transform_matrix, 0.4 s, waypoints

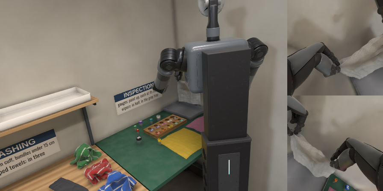R 551 -28 257, 24 6 -97, 71 -69 13, 0, tips 17 30 124, 23 44 123, 6 45 63, -14 43 56. L 703 82 258, 20 -3 -98, -61 78 -14, 0, tips 17 -27 123, 23 -43 122, 6 -45 63, -14 -43 56. Base. Camera -1007 341 770, 94 4 -34, -1 -99 -13
right matrix: 0.661 0.710 0.244 0.551 0.720 -0.691 0.064 -0.028 0.214 0.133 -0.968 0.257; gripper: 0.000; thumb: 0.017 0.030 0.124; index: 0.023 0.044 0.123; middle: 0.006 0.045 0.063; ring: -0.014 0.043 0.056
left matrix: -0.771 -0.607 0.195 0.703 -0.623 0.782 -0.030 0.082 -0.135 -0.144 -0.980 0.258; gripper: 0.000; thumb: 0.017 -0.027 0.123; index: 0.023 -0.043 0.122; middle: 0.006 -0.045 0.063; ring: -0.014 -0.043 0.056
base: 0.000 0.000 0.000

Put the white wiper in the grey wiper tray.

right matrix: 0.661 0.710 0.244 0.552 0.720 -0.691 0.064 -0.030 0.214 0.133 -0.968 0.254; thumb: 0.018 0.038 0.122; index: 0.023 0.039 0.120; ring: -0.013 0.043 0.056
left matrix: -0.771 -0.606 0.196 0.704 -0.623 0.782 -0.029 0.080 -0.135 -0.144 -0.980 0.255; thumb: 0.018 -0.030 0.123; index: 0.023 -0.040 0.120; ring: -0.013 -0.043 0.056
